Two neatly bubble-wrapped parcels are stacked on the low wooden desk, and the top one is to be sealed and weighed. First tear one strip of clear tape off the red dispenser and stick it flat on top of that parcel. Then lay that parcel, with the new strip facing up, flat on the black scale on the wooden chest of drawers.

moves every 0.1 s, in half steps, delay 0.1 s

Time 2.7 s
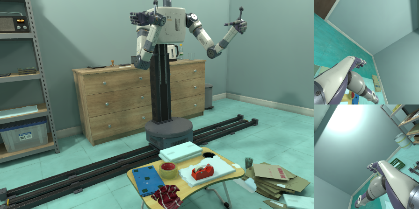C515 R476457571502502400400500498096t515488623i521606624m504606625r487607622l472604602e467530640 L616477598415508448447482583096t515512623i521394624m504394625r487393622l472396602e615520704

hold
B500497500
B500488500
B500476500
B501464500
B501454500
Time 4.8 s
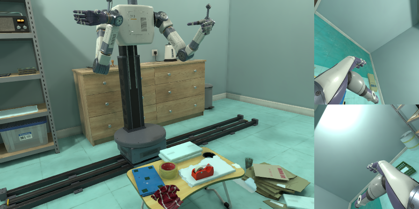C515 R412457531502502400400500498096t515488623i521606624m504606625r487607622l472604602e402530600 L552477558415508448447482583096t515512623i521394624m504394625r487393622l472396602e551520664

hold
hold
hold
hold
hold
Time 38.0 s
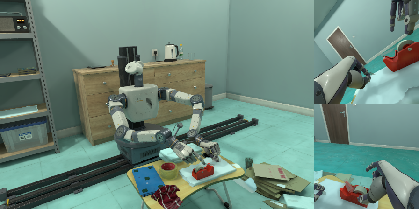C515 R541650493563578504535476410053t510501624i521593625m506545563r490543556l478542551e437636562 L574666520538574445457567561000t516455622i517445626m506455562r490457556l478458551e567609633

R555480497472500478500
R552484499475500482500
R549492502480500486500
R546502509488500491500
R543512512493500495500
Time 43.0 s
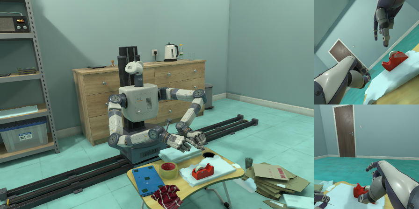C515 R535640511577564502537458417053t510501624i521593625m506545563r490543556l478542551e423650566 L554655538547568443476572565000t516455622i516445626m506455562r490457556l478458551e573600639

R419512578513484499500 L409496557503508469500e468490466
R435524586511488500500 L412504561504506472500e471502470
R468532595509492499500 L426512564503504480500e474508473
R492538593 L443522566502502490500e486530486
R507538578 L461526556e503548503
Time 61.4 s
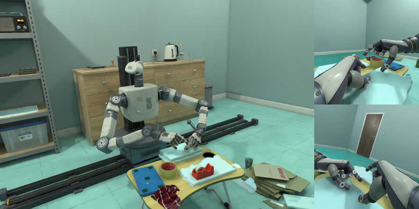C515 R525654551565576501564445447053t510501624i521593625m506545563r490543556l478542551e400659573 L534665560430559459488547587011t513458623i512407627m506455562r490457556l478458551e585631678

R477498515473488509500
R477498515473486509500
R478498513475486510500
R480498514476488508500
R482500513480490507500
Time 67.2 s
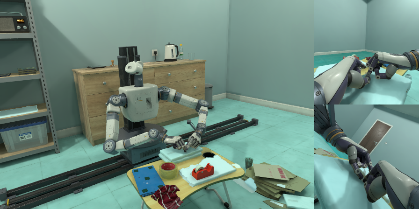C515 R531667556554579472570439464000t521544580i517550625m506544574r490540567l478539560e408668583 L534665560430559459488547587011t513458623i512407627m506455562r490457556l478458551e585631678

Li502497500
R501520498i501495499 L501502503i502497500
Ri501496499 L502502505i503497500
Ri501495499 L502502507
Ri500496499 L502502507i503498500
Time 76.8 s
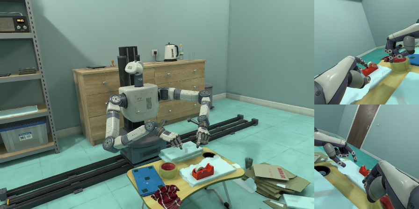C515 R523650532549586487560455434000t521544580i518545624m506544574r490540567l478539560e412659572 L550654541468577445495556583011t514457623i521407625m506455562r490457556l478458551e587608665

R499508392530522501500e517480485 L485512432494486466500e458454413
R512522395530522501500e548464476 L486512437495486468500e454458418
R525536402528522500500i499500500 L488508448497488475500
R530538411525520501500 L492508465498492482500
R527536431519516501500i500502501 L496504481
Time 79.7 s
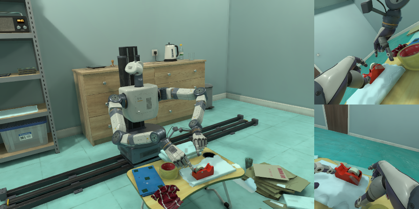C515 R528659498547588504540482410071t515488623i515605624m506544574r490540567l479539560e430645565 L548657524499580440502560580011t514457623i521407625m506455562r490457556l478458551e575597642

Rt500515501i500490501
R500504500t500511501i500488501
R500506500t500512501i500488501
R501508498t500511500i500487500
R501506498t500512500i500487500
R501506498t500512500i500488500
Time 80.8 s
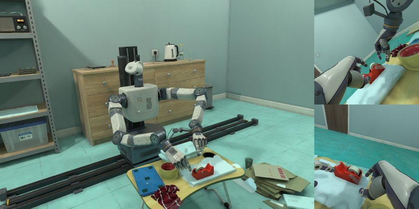C515 R528661497548588504540482410023t515520625i515571625m506544574r490540566l479539560e431646565 L548657524499580440502560580011t514457623i521407625m506455562r490457556l478458551e575597642

R501508498t500502499i500496499r500500499
Rt500503500i500497500
R500506500t500503499i500497499
R500506500t500502500i500500501
R501508498t500503499i500497499
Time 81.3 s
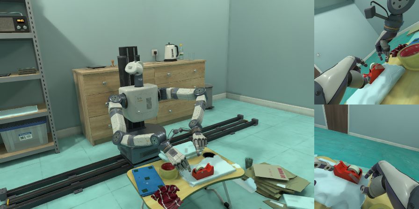C515 R528662497547588504540482410014t515526624i515566625m506544574r490540566l479539560e431646565 L548657524499580440502560580011t514457623i521407625m506455562r490457556l478458551e575597642

R501506498t500500501i500500501
R501506498
R500506500i500501500
R500508500
hold
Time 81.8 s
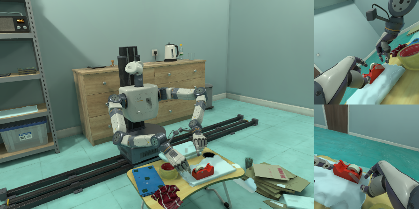C515 R528664497548588504540482410011t515528625i515565626m506544574r490540566l479539560e431646566 L548657524499580440502560580011t514457623i521407625m506455562r490457556l478458551e575597642

Rt500500499
hold
hold
hold
R504506500
R508514501
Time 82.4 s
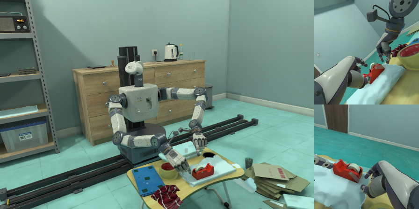C515 R528665497548588504540482410011t515528624i516565625m506544574r490540566l479539560e431647566 L548657524499580440502560580011t514457623i521407625m506455562r490457556l478458551e575597642

R512518502
R512516502
R514516503
R512514502
R507510503
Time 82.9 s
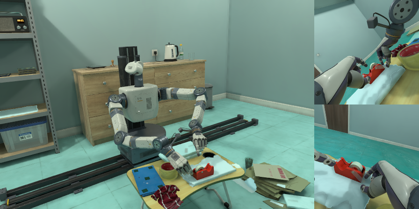C515 R531669497547588504540482410011t515528624i516565625m506544574r490540566l479539560e433647567 L548657524499580440502560580011t514457623i521407625m506455562r490457556l478458551e575597642

R502504501
hold
hold
Rt500504500i500497500
hold
hold
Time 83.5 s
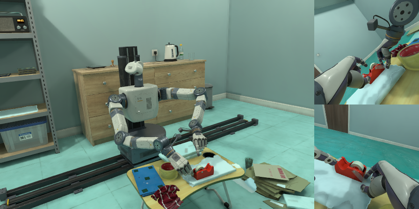C515 R532670497548588504540482410009t515530624i516564625m506544574r490540566l479539560e434647567 L548657524499580440502560580011t514457623i521407625m506455562r490457556l478458551e575597642

Rt500503500i500497500
Rt500503500i500497500
Rt500503500i500497500
Rt500503500i500496500
Rt499503500i500496500
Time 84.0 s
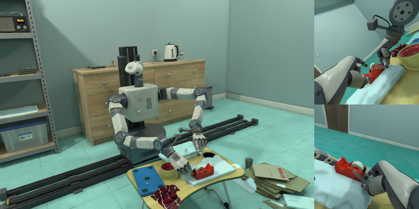C515 R532670497547588504540482410002t515535624i516559625m506544574r490540566l479539560e434647567 L548657524499580440502560580011t514457623i521407625m506455562r490457556l478458551e575597642

Rt499503500i500496500
Rt500503500i501496500
Rt500503500i500496500
Rt500504500i500496500
Rt500501499i500498499
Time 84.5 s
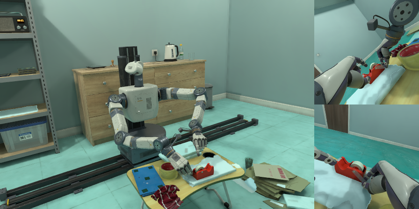C515 R532670497547588504540482410000t515539624i516554626m506544574r490540566l479539560e434647567 L548657524499580440502560580011t514457623i521407625m506455562r490457556l478458551e575597642

Rt501506498i501494497m500500498r500500499l500501499
Rt501510497i502490496m500500497r500500497l501500497
Rt501510497m500500497l501501497
Rm500500497r500500497
Ri502490497m500500497r500500497l501501497
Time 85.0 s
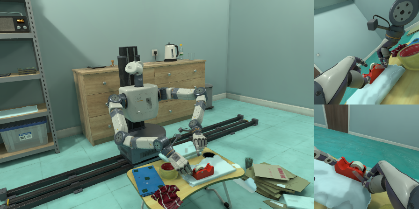C515 R532670497547588504540482410000t515541624i517552625m506544571r490540563l479539557e434647567 L548657524499580440502560580011t514457623i521407625m506455562r490457556l478458551e575597642

Ri501490496m500500497
Rt501509497m500500497r500500497l500500498
Rm500500497r500500497l500500498
hold
Rm500500497r500501498l500501498
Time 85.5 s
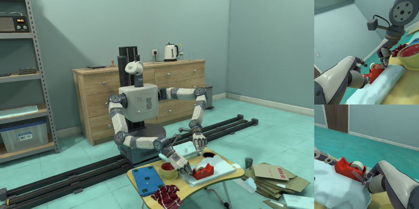C515 R532670497547588504540482410000t515541624i517551625m506544567r490540559l479540553e434647567 L548657524499580440502560580011t514457623i521407625m506455562r490457556l478458551e575597642

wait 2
Rt501505498i501495498
Rt500501500i500499500m500500501r500499501l500499501
Rt500498500i500502500
Rt500496500i500504500
Rt500493500i499507500m500500502r500500502l500500502
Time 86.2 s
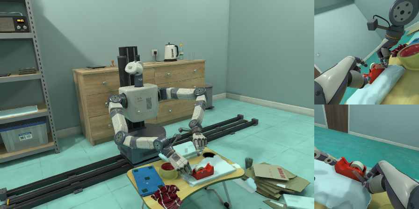C515 R532670497547588504540482410000t515540624i516553625m506544565r491540558l478540553e434647567 L548657524499580440502560580011t514457623i521407625m506455562r490457556l478458551e575597642

Rt500493500i499508500m500500502r500500502l500500503
Rt500496500m500500502r500501504l500500503
Rm500500502r500500504l500500503
Rm500500502r500500504
Rm500500502
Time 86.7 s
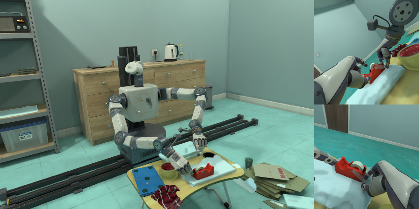C515 R532670497547588504540482410005t515533624i516561625m506544568r491540562l478540556e434647567 L548657524499580440502560580011t514457623i521407625m506455562r490457556l478458551e575597642

Rm500500502r500500502l500500502
Rm500500502l501499502
Rm500500502
Rm500500502
Rm500500502
Rm500500502 Lt500499500
Rm500500502 Lt513495499i501491498m500502505r500501501
Lt536482491i502475491m499500532r500506514l502502505
Lt547468478i504462482m498464560r498491549l500502528
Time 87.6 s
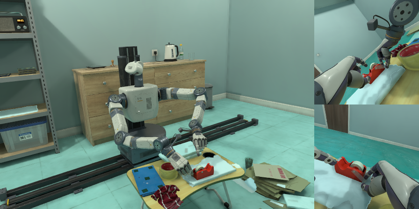C515 R532670497547588504540482410005t515533624i516562625m506544573r491540566l479539559e434647567 L548657524499580440502560580011t516456623i521405625m506455563r490457556l478458551e575597642

Lt536457464i504465480m498407546r494442563l491474551
Lt509454459i504474481m499396511r492395529l481429538
Lt496469470i502487488r494409498l480419508
Lt494486486i501496496l488451491
Lt499500500i496512511m500498498r500490492
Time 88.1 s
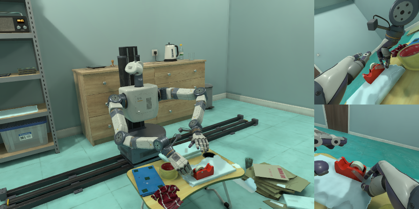C515 R532670497547588504540482410005t515533624i516562625m506544574r491540566l479539559e434647567 L548657524499580440502560580028t562401578i526358600m504357612r483371611l463400602e575597642

Lt497514510i491538524m499537517r501517510l500506504
Lt488528513i491569525m500586506r504570513l505535512
Lt476541508i496575512m502594471r507595479l515568493
Lt467544495i499550501m503565453r507576454l516567466
Lt476531493r504532452l506541459
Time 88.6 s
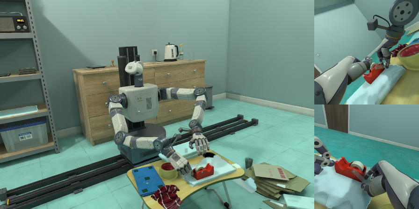C515 R532670497547588504540482410005t515533624i516562625m506544574r491540566l479539559e434647567 L548657524499580440502560580000t547423588i517424629m504434614r486428616l471421604e575597642

Lt486516495m501504487
Lt495505498i500503499m500501494r500500492l504500492
Rt500504500i500496500 L501500496t498502498i500503499m500500496r500500497l502499495
L508500479500504500500t498502499i500505499
L513500460500510500500
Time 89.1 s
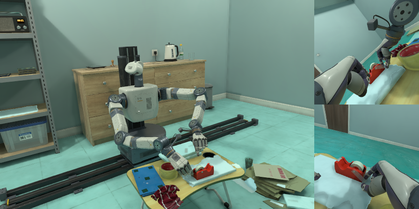C515 R532670497547588504540482410005t515533624i516562625m506544574r491540566l479539559e434647567 L548657524499580440502560580000t523454582i517448626m506456576r490460567l477462563e575597642

Rt500503500i501496500 L518502447500514500500t499501500
Rt500503500i501496500 L521502440500516500500
L524502438500514500500
Rt500503500i500496500 L522504442499512502500
Rt500503500i500496500 L519512456497510501500
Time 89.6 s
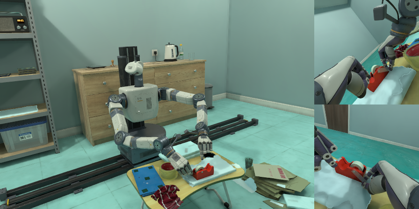C515 R532670497547588504540482410000t515538624i517555625m506544574r491540566l479539559e434647567 L552657513493580441510560580000t521456580i517453624m506456574r490460566l478461560e570609636

Rt500503500 L514522469
Rt500501499i500498499 L507528481500502500500
Rt500506497i501493497m500500499r499500499l500500499 L502528488
Rt501512495i502488495m500500497r500500497l500500497 L503526493
Rt501513495i502487495l501500497 L502524494
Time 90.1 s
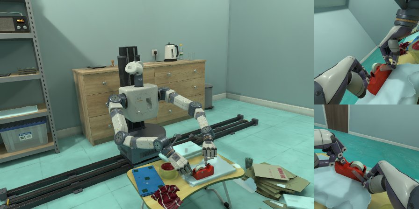C515 R532670497547588504540482410000t515540624i517552625m506544574r490540565l479539559e434647567 L555662504489580441514560579000t521456580i517454624m506456574r490460566l478461560e561622630

Rm500500497r500500497 L501516496498500499500
Rm500500497r500500497l501501498 L498514499
Rm500500497l500500498 L500514500
Rm500500497r500500497l500500498 L500516500
Rm500500497r500500497l500500498 L500516500i500498501
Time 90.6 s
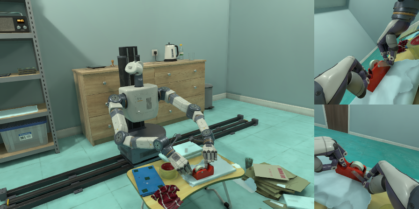C515 R532670497548588504540482410000t515541623i517551625m506544569r490540561l479540555e434647567 L555665503489580441515560578000t521456580i517453624m506456574r490460566l478461560e558626629

hold
Rm500500497r500501498l500501498
hold
hold
Rm500501498r499501499l500501499
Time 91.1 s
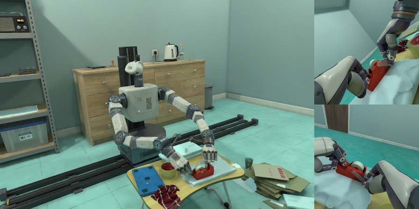C515 R532670497548588504540482410000t515541623i517551625m507544565r491540558l479540552e434647567 L556666503489579440514561578000t521456580i517451625m506456574r490460566l478461560e558627629

hold
R501504498 Li499500500
Rr500501499l500501499
Li500501500
hold
hold
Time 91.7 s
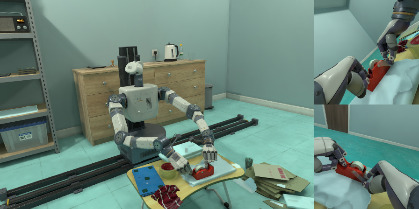C515 R532670497548588504540482410000t515541623i517551625m507545563r490542556l478542551e434647567 L556666503489579440514561578000t521456580i517452625m506456574r490460566l478461560e558627629

R499500502503504499500
R496498505501508498500
R495496507500510500500
R496496505500510500500
R498496506500510500500
R497498507502510501500
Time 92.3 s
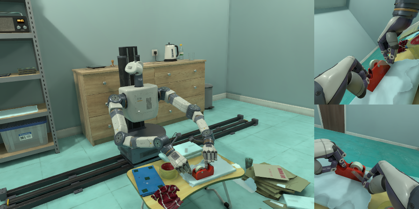C515 R531668498548588501534482408000t515541623i517551625m507545563r490542556l478542551e433649568 L556666503489579440514561578000t521456580i517452625m506456574r490460566l478461560e558627629

R497496507502510501500
R496496505500510500500
R496496505500510500500
R496496505499510502500 Li500501499
R497496507499510502500
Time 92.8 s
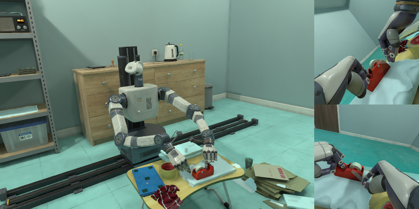C515 R530667500548587497526482405000t515541623i517551625m507545563r490542556l478542551e433651569 L556666503489579440514561578000t521456580i517452625m506456574r490460566l478461560e558627629

R497498507500510500500 Li500503499
R497498507502510501500 Li500502500
R498496506502510501500
R498496506500510500500 Li500502499
R496496505500510500500
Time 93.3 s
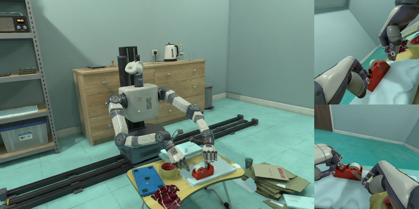C515 R529666501547588493518483403000t515541623i517551625m507545563r490542556l478542551e434652571 L556666503489579440514561578000t521456580i517452625m506456574r490460566l478461560e558627629

R496498505500510500500
R498498506502508501500
R499500508502508501500
R498498506502510501500e502500501
R498498506500510500500
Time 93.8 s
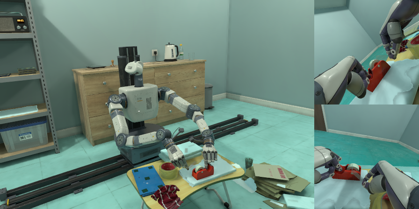C515 R528664503547588490511483402000t515541623i517551625m507545563r490542556l478542551e435653572 L556666503489579440514561578000t521456580i517453624m506456574r490460566l478461560e558627629

R498498506500510500500
R499500508502510501500
R499498508502510501500
R498498506500510500500e502498501
R498498506500510500500e498494495
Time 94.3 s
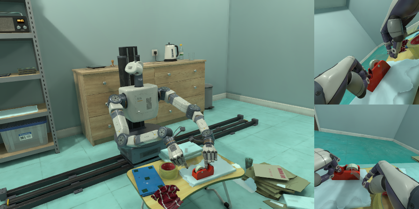C515 R528663504546588486501484401000t515541623i517551625m507545563r490542556l478542551e436654573 L556666503489579440514561578000t521456580i517453624m506456574r490460566l478461560e558627629

R496498505502510501500e495492492
R498498506502508501500 Li499500500
R498498506500508500500
R500498506500510500500 Li500499500
R498498506502510501500 Li500499500
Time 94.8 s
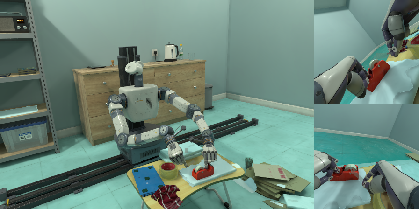C515 R527662506545588483493484401000t515541623i517551625m507545563r490542556l478542551e436653572 L556666503489579440514561578000t521456580i517453624m506456574r490460566l478461560e558626629

R498498506502510501500e504496500
R497498507500510500500 Li499497501
R497498507500510500500
R498498506502510501500 Li499498501
R500498506502510501500
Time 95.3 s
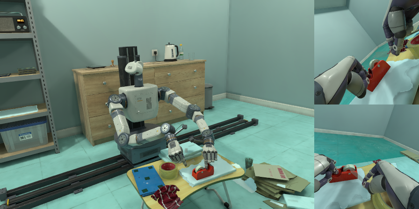C515 R526661507543588479485484402000t515541623i517551625m507545563r490542556l478542551e437653573 L556666503489579440514561578000t521456580i517452625m506456574r490460566l478461560e558626629

R500498506500510500500 Li500501500
R498498506500508500500
R498498506502508501500
R498496506502510501500 Li500501500
R498498506500510500500
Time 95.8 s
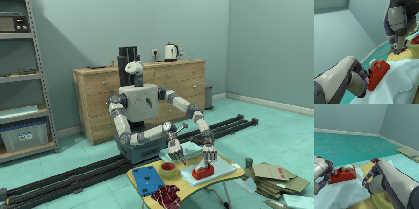C515 R526660509541588476476485404000t515541623i517551625m507545563r490542556l478542551e440653574 L556666503489579440514561578000t521456580i517451625m506456574r490460566l478461560e558627629

R497498507500510500500
R497498507500510500500 Li500502499
R500498506502510501500
R498498506502510501500
R498498506500510500500
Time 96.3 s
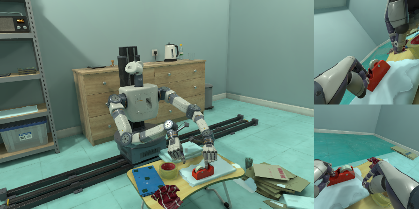C515 R525659510539588473468485407000t515541623i517551625m507545563r490542556l478542551e442653575 L556666503489579440514561578000t521456580i517451625m506456574r490460566l478461560e558627629

R498498506500510500500 Li500499500
R500500506500508500500
R499500504
R499502502500502500500 Li501505499
hold
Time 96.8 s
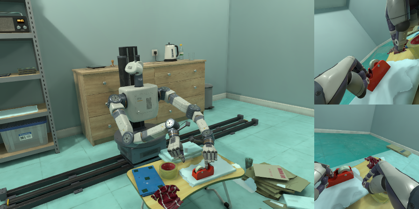C515 R524658512537588470461486409000t515541623i517551625m507545563r490542556l478542551e444652576 L556666503489579440514561578000t521456580i517450625m506456574r490460566l478461560e558627629

hold
Li500505498
R497500503503502499500t502511496r500501500
R495500509506504500500
R492500516508508501500 Li501506498
